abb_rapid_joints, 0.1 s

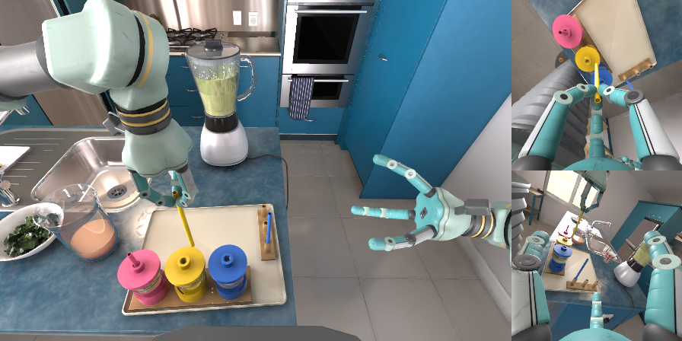R joints 3 49 6 116 153 -74 48, 392 -211 292, 21 98 1, 98 -21 0, 142, tips 0 -82 146, 71 41 147, -71 41 146. L joints 103 36 -78 123 152 -124 -48, 382 136 324, 1 0 -100, 100 -1 1, 4, tips 0 10 146, 7 -4 147, -9 -5 146. Torso joints 503. Base. Head 0 43. Camera 108 -1 643, 73 0 -68, 0 -100 0
T_ROB_R: MoveAbsJ [3.5,49.5,5.9,116.3,153.2,-74.5,47.8], vmax, fine, tool0;
T_ROB_R: g_MoveTo 142.1;
T_ROB_R: Set_thumb [0.0,-82.0,146.5];
T_ROB_R: Set_index [71.0,40.8,146.7];
T_ROB_R: Set_middle [-70.8,41.1,146.4];
T_ROB_L: MoveAbsJ [103.0,36.3,-78.4,122.9,152.1,-124.5,-47.7], vmax, fine, tool0;
T_ROB_L: g_MoveTo 3.7;
T_ROB_L: Set_thumb [0.0,10.3,146.2];
T_ROB_L: Set_index [7.4,-4.3,146.6];
T_ROB_L: Set_middle [-9.4,-5.1,146.4];
Set_torso [502.7];
Set_base [0.0,0.0,0.0];
Set_head [0.0,43.0];

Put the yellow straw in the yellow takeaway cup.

T_ROB_R: MoveAbsJ [3.6,49.5,5.8,116.0,153.3,-74.6,47.8], vmax, fine, tool0;
T_ROB_R: Set_thumb [0.0,-81.5,146.6];
T_ROB_R: Set_index [71.3,41.1,146.7];
T_ROB_R: Set_middle [-70.6,41.1,146.1];
T_ROB_L: MoveAbsJ [102.1,39.8,-78.4,128.4,151.8,-123.0,-46.8], vmax, fine, tool0;
T_ROB_L: g_MoveTo 0.0;
T_ROB_L: Set_thumb [0.0,3.0,142.4];
T_ROB_L: Set_index [-2.5,2.4,140.7];
T_ROB_L: Set_middle [1.0,1.5,140.3];
Set_base [0.0,0.1,0.0];
